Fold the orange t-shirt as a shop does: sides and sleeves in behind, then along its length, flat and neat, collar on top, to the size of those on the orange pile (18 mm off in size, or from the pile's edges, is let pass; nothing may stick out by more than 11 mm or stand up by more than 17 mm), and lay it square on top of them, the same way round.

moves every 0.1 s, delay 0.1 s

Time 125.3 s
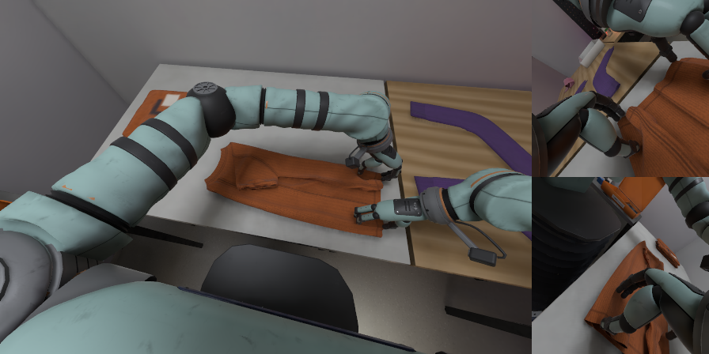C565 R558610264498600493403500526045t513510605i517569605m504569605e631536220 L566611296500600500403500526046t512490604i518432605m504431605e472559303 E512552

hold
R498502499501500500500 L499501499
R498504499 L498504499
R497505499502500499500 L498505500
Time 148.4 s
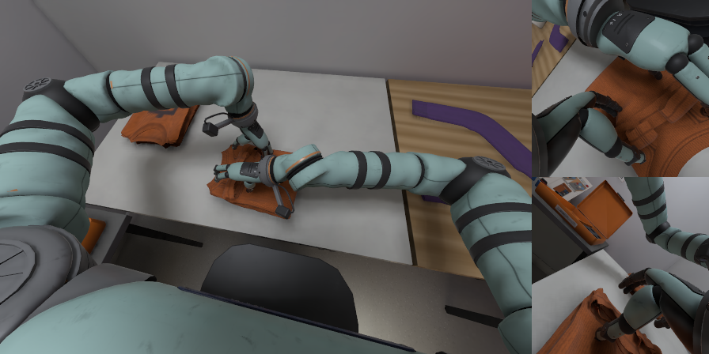C565 R474604288460591508412459524070t513498605i518581605m503581605e586577274 L483605311460591508412459524070t513502604i518420605m503419605e410554302 E512552

R493502501 L493502501
R492501501 L493501501
R491500501 L492500501
R491499501 L491499501
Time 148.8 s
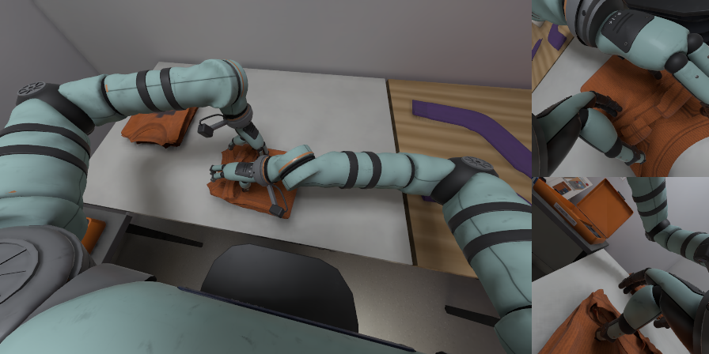C565 R471606288460591508412459524070t513497605i518581605m503581605e583578274 L480606312460591508412459524070t513502604i518420605m503419605e407555301 E512552

R491498501 L490499501
R491498501 L490499501
R491498501 L491498501
R492497501 L492497501
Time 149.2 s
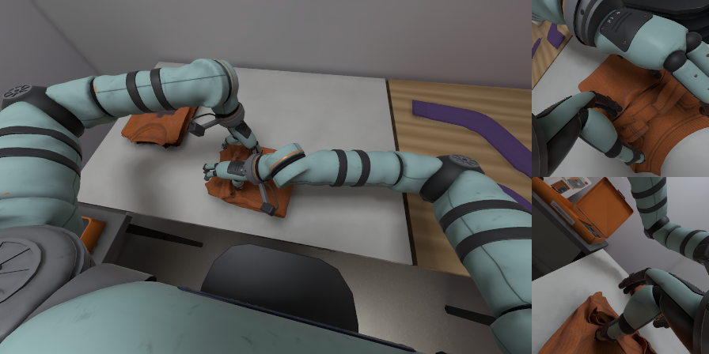C565 R467606289460591508412459524070t513497605i518581605m503581605e579578276 L475606313460591508412459524070t513502604i518419605m503419605e403554299 E512552

R493495501 L492495501
R493493501 L492494501
R492493501 L492493501
R492494501 L491493501
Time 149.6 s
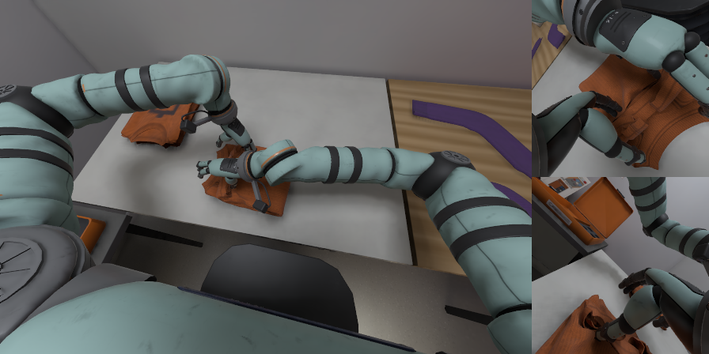C565 R463604290460591508412459524070t513498605i518581605m503581605e575578277 L472605313460591508412459524070t513502604i518419605m503419605e400553297 E512552

R493494501 L491494502
R492494500 L491494502
R492496500 L492495501
R492498501 L492497501
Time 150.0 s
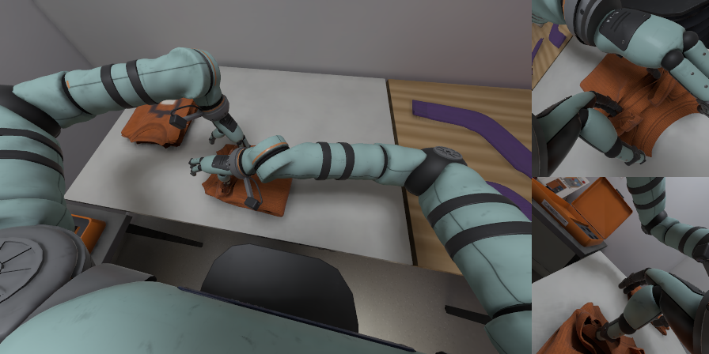C565 R459602291460591508412459524070t513498605i518581605m503581605e571576278 L468603315460591508412459524070t513502604i518419605m503419605e397551295 E512552

R492499501 L491498501
R492500501 L491500501
R492501501 L492501501
R492502501 L492502501
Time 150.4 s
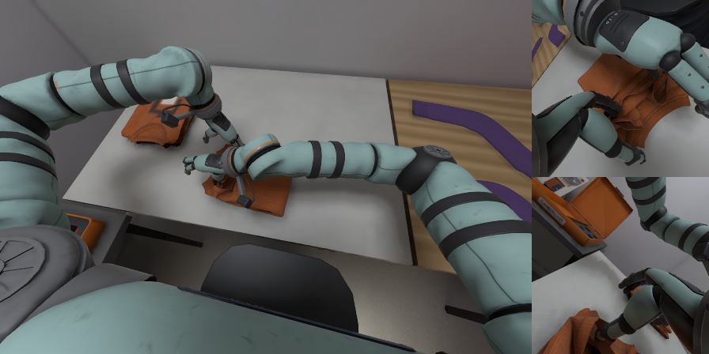C565 R456603292460591508412459524070t513498605i518581605m503581605e567576279 L463603316460591508412459524070t513502604i518419605m503419605e394550293 E512552

R493502501 L493502501
R494503500 L494503501
R496503500 L495504501
R497503500 L496503500
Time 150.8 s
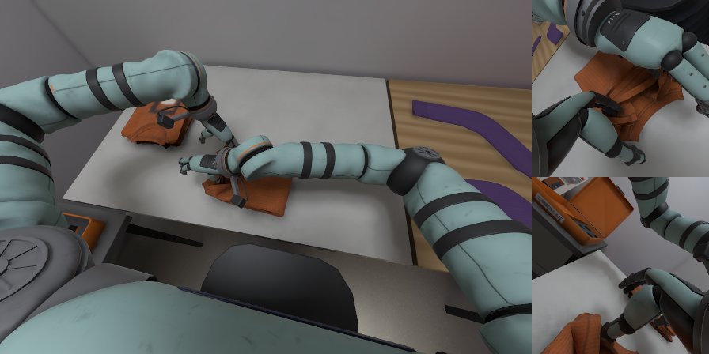C565 R452605293460591508412459524070t513498605i518581605m503581605e564577279 L460605316460591508412459524070t513502604i518419605m503419605e392550291 E512552

R497502500 L497502500
R498501499 L498501499
R500500499 L499500499
hold
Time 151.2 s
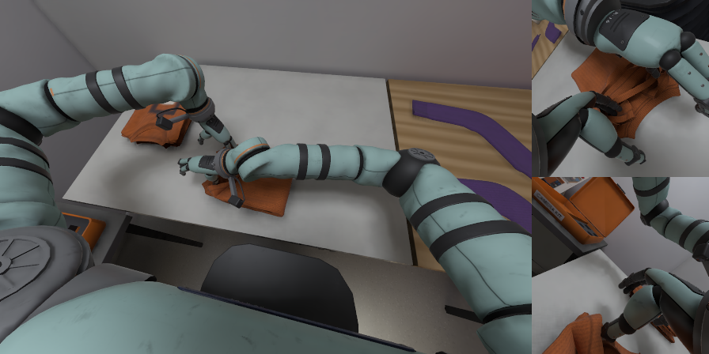C565 R451606293460591508412459524070t513498605i518581605m503581605e563578279 L459606317460591508412459524070t513502604i518419605m503419605e391551290 E512552

R501499499 L501499499
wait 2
R499493499 L500494499
R498487499500500499500 L499489499500499499500
R498482499 L498484499
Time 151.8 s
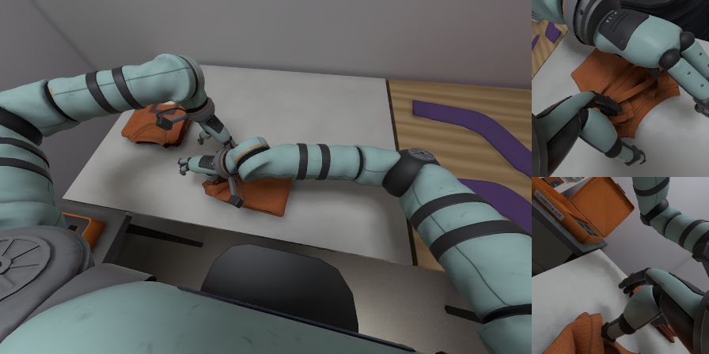C565 R451605293460591508412459524070t513498605i518581605m503581605e562577279 L459606317460591508412459524070t513502604i518419605m503419605e391551290 E512552

R498478500500499498500 L498481499501499498500
R499477500500499498500 L498480499501498498500
R502477500500499498500 L496481499501496498500
R510478501500498498500 L497484499501494497500
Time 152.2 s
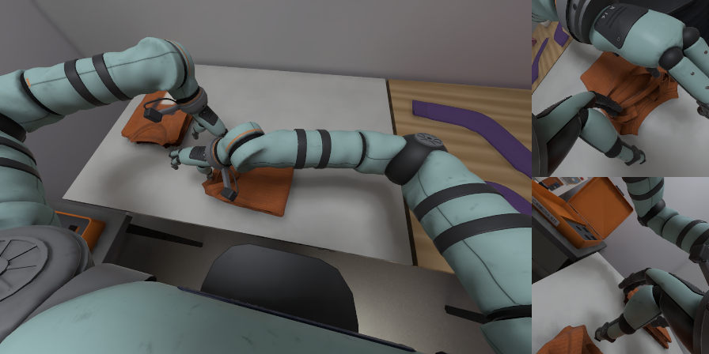C565 R450597294463592507410462523070t513498605i518581605m503581605e561570282 L458599317462592508410462522070t513502604i518419605m503419605e389546288 E512552

R519480503501497498500 L497486498502492497500
R528483505501497498500 L497488498502491497500
R535484505500497497500 L497489499502491497500
R539486505500497497500 L497490498502491497500
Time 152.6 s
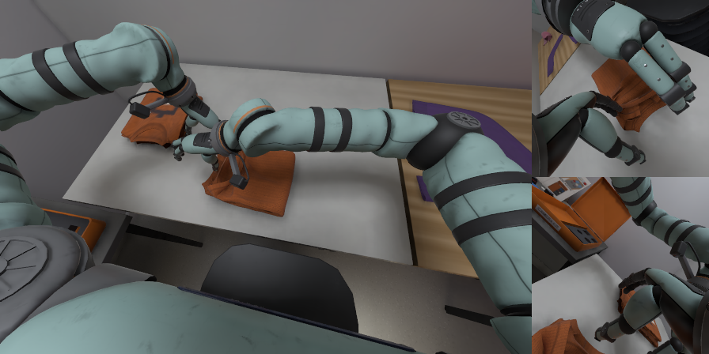C565 R458589296465593507409464520070t513498605i518581605m503581605e568561284 L456593317466594506407466510070t513502604i518419605m503419605e386542284 E512552

R541489506500498498500 L497490498502490497500
R540492507500498498500 L497491498502491497500
R539495507500497497500 L497491498502491497500
R537497507501496497500 L497492498502491497500
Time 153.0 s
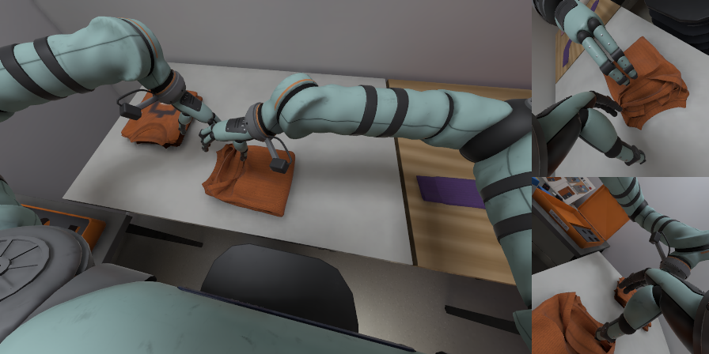C565 R475584299468595506407467516070t513498605i518581605m503581605e583554282 L454589316470595505405470496070t513502604i518419605m503419605e382539280 E512552

R534498507501495498500 L497492497502491497500
R533499507501495499500 L497493497502491497500
R534500507501495499500 L498493497502491497500
R535501508501495498500 L498494497502491497500
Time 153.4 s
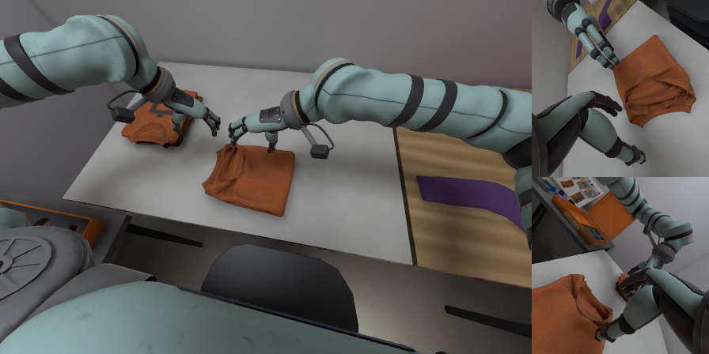C565 R490584303470595506405470509070t513498605i518581605m503581605e595553276 L453587316474596504405475481070t513502604i518419605m503419605e379536275 E512552

R534500508501495498500 L498495496502491497500
R534500508501495498500 L498495497502490497500
R533501509501495498500 L498495497502491497500
R532502509501495498500 L498496496502492497500
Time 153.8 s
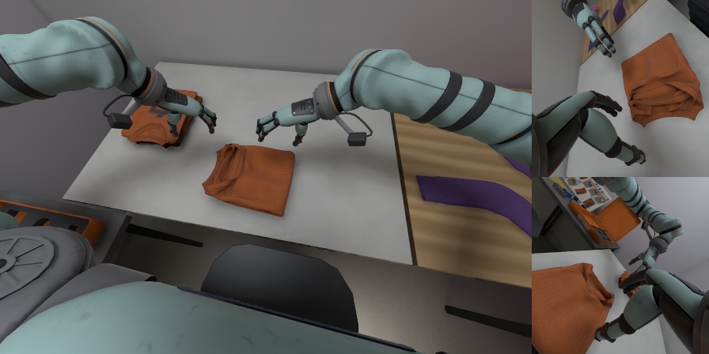C565 R505584307472596506404472501070t513498605i518581605m503581605e603555270 L452585315478598503408480467070t513502604i518419605m503419605e377532270 E512552

R530502508501496498500 L499497496502492498500
R526502507501497499500 L499498496502493498500
R521501505500497499500 L499498497501494498500
R516501503500498499500 L500498498501496498500
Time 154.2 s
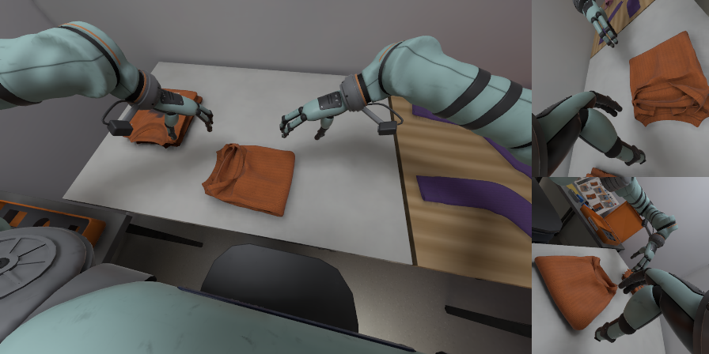C565 R518586311473596506404474495070t513498605i518581605m503581605e608557266 L451584314481598504412485455070t513502604i518419605m503419605e375529266 E512552

R511501503500499499500 L500499498501497499500
L500499498
hold
hold
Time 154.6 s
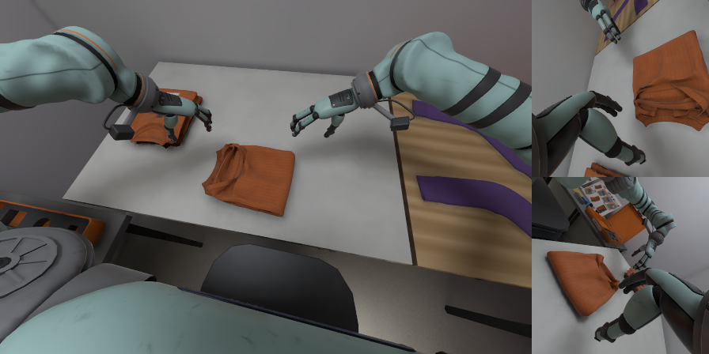C565 R523587312474597505404475493070t513498605i518581605m503581605e609557265 L451584313483598504414487451070t513502604i518419605m503419605e375528265 E512552

hold
hold
L500498499
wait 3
L500499500501501500500
L500499504503502500500
L501499509507504501500
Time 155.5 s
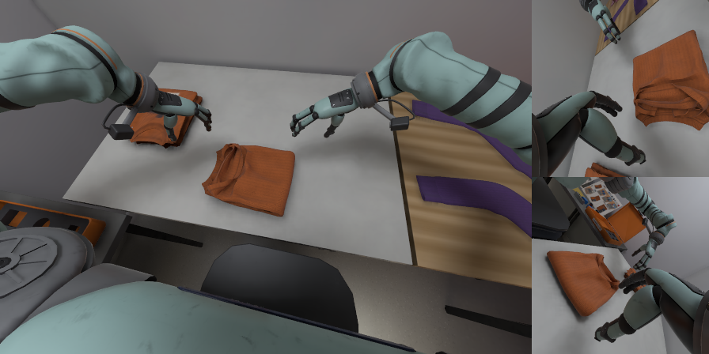C565 R523587312475597505403475493070t513498605i518581605m503581605e609557265 L451584314483598504413487452070t513502604i518419605m503419605e375528265 E512552

L502499514511507502500
L503499520515509502500e502504507
L504498524518511503500e503503508
L505497527521514505500e502506509
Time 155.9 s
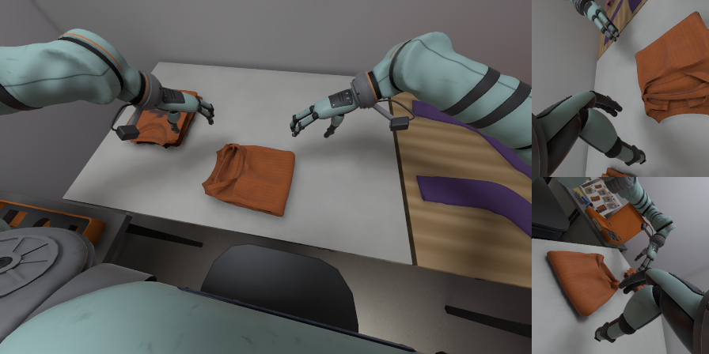C565 R523587312475597505403475493070t513498605i518581605m503581605e609557265 L451585321482596521409492459070t513502604i518419605m503419605e375530266 E512552

R500499499 L507497530525517506500e503508510
L509494532529520508500e503508510
L512492531531523510500e504507511
L516490528534525512500e505507512
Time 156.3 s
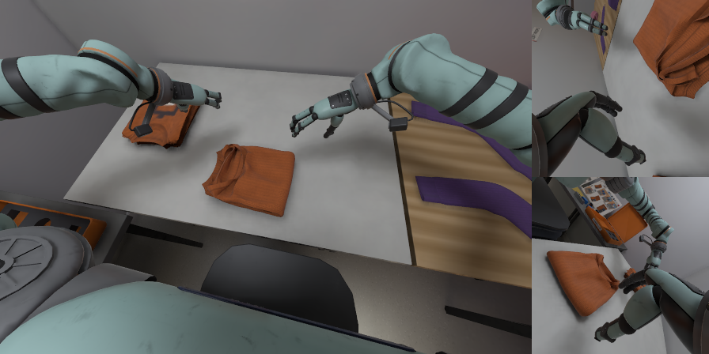C565 R523587313475597505403475493070t513498605i518581605m503581605e609557265 L454583336484580558402495481070t513502604i518419605m503419605e377533270 E512552

L522487523536528514500e507508514
L537482513536532511500e509507517
L562472495534537501500e516508524
L583464471528543493500e521507529
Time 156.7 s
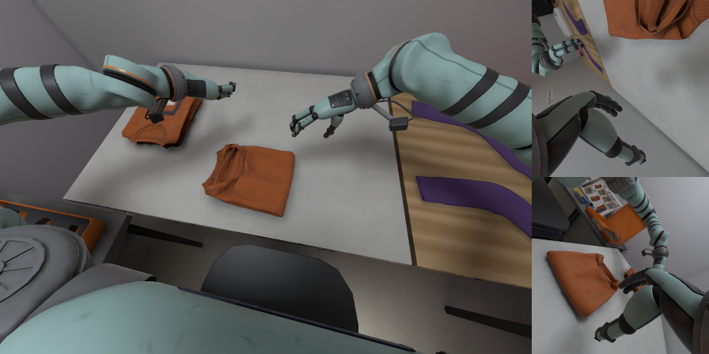C565 R523587312475597505403475493070t513498605i518581605m503581605e609557265 L466577347507538592404478516070t513502604i518419605m503419605e380535276 E512552

L588465448523548492500e527506532
L584472428521553494500e532502534
L577484407518560499500e541500538
L565496391515565506500e553495540
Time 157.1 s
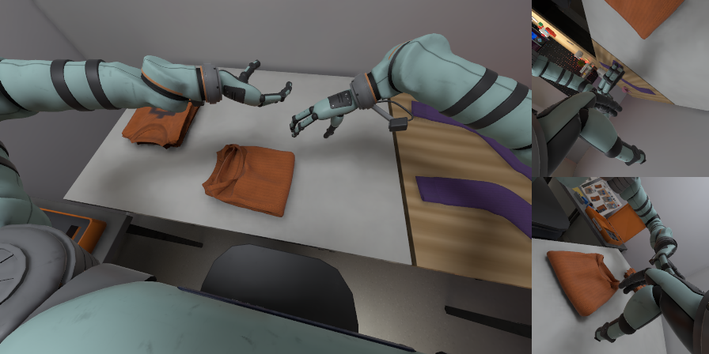C565 R523587312475597505403475493070t513498605i518581605m503581605e609557265 L504562327570502572432471567070t513502604i518419605m503419605e390537289 E512552

L543511387514565513500e562490537
L518524396516563521500e567486531
L496535415520558527500e569482523
L481540439524550531500e570479514
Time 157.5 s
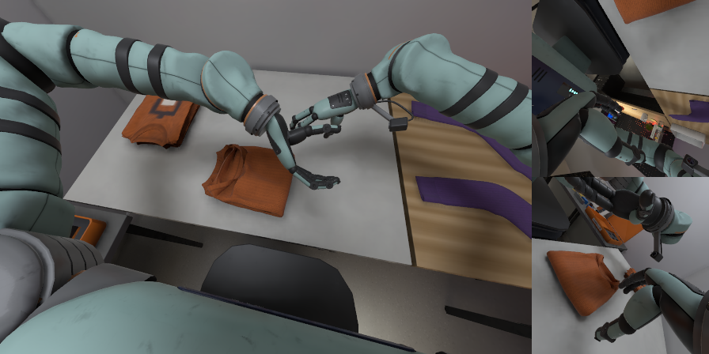C565 R523587312475597505403475493070t513498605i518581605m503581605e609557265 L524567277598512485519448583070t513502604i518419605m503419605e415532304 E512552

L472540462528543534500e569476506
L469535484532537534500e566477499
L472526501534530532500e563478492
L477517512535523529500e558476486
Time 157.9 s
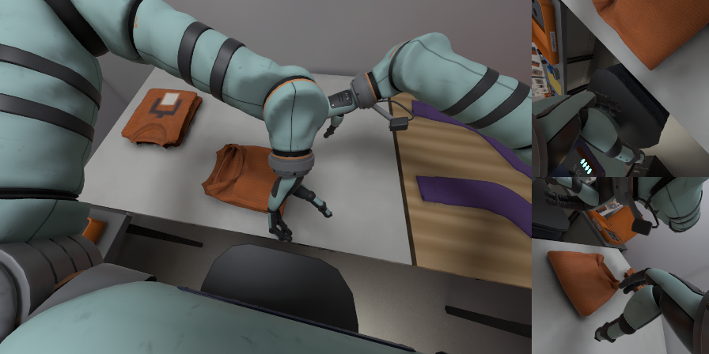C565 R523587312474597504403475493070t513498605i518581605m503581605e609557265 L512586259554566447584452526070t513502604i518419605m503419605e443523308 E512552

L482509517535518525500e552479484
L488502519533514521500e545485483
L492496519531510517500e539486481
L495493516527508513500e532488482
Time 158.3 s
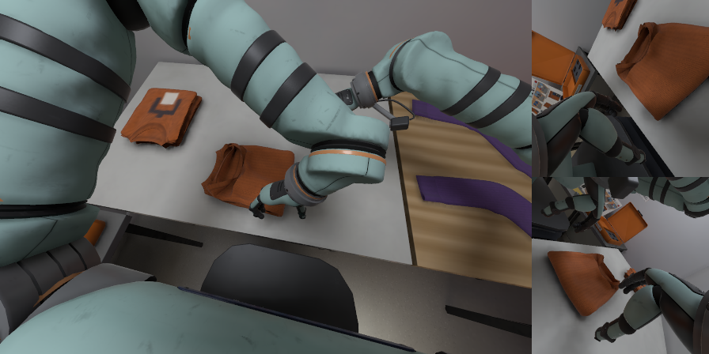C565 R523587312474597505403475493070t513498605i518581605m503581605e608557265 L503592267511597480597486482070t513502604i518419605m503419605e465515301 E512552

L497493512522506509500e525491484
L499493509518504506500e519493487
L499494506513502504500e513496491
L499496502507501502500e506498496
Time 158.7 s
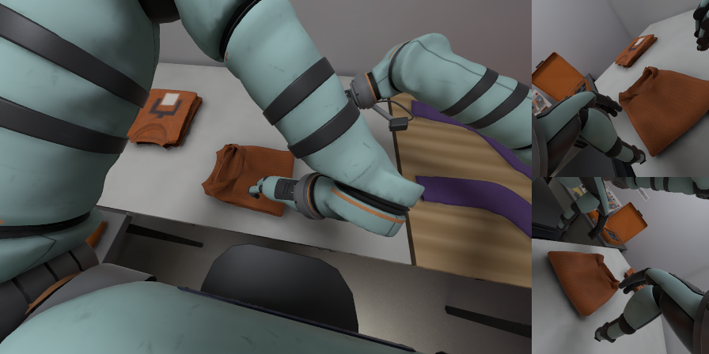C565 R523587312474597505404475493070t513498605i518581605m503581605e608557265 L501590275496599514596508472070t513502604i518419605m503419605e476511295 E512552

hold
hold
hold
hold
